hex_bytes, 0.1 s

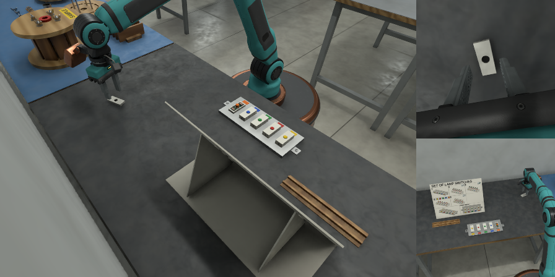R -351 587 769, 0 100 0, -48 0 -88, 42. Base. Camera 636, -1 74 67, 100 1 0

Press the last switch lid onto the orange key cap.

8088078058008008009D2800800800
